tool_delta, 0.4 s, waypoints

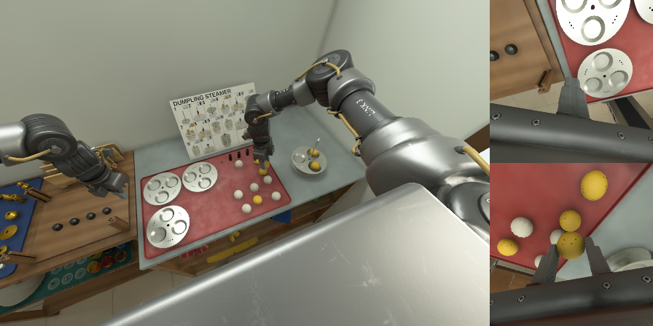R 94 652 467, 19 98 -8, 39 0 92, 40. L -422 559 264, 0 100 0, 99 0 -14, 0. Base. Head -22 54. Camera 746, 0 81 58, 100 0 0

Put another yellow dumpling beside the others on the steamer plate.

R384598500500500500494 L500501500500500500501 B500500500 E500500
